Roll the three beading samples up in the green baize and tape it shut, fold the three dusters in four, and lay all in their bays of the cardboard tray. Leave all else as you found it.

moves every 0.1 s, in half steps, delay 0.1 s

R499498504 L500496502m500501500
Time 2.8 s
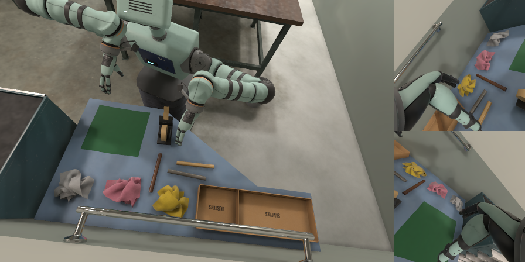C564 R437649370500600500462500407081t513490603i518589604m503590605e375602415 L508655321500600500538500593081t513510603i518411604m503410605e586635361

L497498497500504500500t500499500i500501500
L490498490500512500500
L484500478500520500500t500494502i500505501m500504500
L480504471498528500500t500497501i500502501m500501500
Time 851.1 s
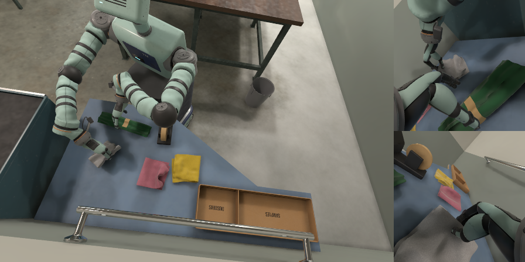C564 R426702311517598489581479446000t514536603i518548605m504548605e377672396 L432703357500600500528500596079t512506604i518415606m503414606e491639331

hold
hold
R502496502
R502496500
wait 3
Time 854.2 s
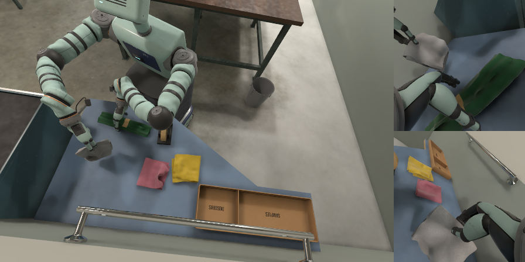C564 R418676313501599487555488418000t514536603i518548605m504548605e367653398 L430712359500600500528500596081t512509604i518413605m503411605e487646331

R472454516503530503500 L499510504
R471456518503530503500 L499508504
R469456518503530503500 L501508504
R469460518503528503500 L502506502
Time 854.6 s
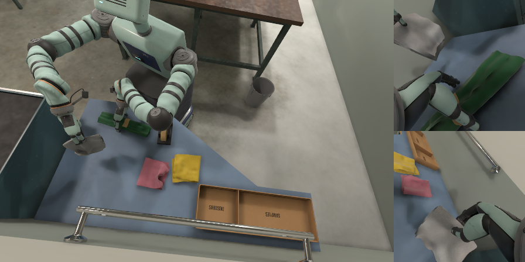C564 R411667317497599490535491407000t514536603i518548605m504548605e363644401 L430714359500600500528500596081t512509604i518413605m503411605e486648331

R474468515502522500500 L500504502
R483476511502516500500 L500502502
R492488507
R499494504500502502500
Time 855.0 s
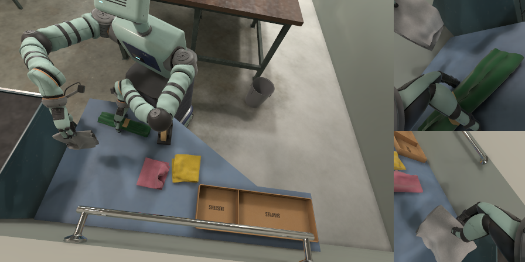C564 R406661319495600492520493402000t513536603i518548605m504548605e361637403 L430716359500600500528500596081t512509604i518413605m503411605e486649331

hold
hold
hold
hold
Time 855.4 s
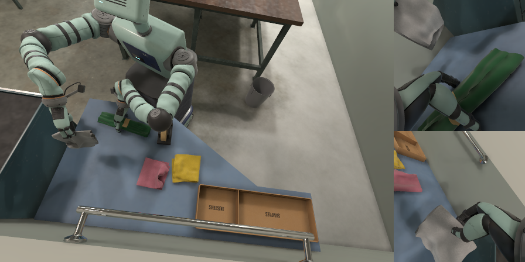C564 R406661319494599492520493402000t513536603i518548605m504548605e361637404 L430716359500600500528500596081t512509604i518413605m503411605e486649331

hold
hold
hold
hold
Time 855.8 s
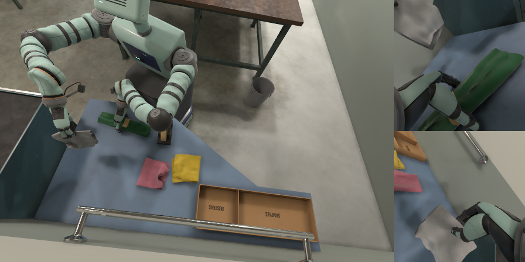C564 R406661319494599492520493402000t513536603i518548605m504548605e361637404 L430716359500600500528500596081t512509604i518413605m503411605e486649331

hold
hold
hold
hold
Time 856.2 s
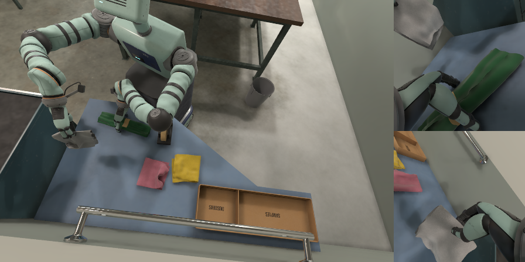C564 R406661319494599492520493402000t513536603i518548605m504548605e361637404 L430716359500600500528500596081t512509604i518413605m503411605e486649331

Lt500498501i499500500m500501500
Lt500496501i500502500
L502496502t500492502i500503501m500502501
Lt500498500i500501500m500503500
Lt501499500i500502500m500502500
Lt501496501i500505501m500503500
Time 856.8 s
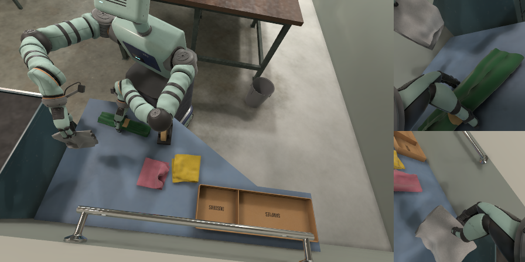C564 R406661319494599492520493402000t513536603i518548605m504548605e361637404 L430716359500600500528500596077t512504605i518415606m503413605e486649331

Lt500501500i500498499m500501500
Lt500498500i500496499m500502500
Lt500495501i500498500m500503500
Lt500491501i500502500m500504500
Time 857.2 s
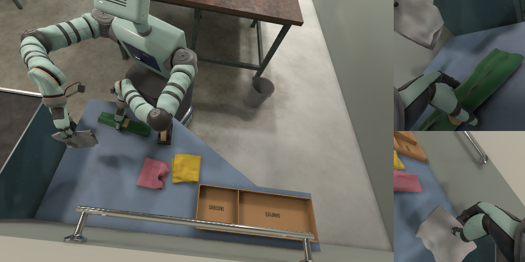C564 R406661319494599492520493402000t513536603i518548605m504548605e361637404 L430716359500600500528500596073t513503605i518420607m503416605e486649331

Lt500492501m500504500
Lt500503498i500498498m500501500
Lt500507499i500495499m500501500
Lt500501500i500499500m500503500
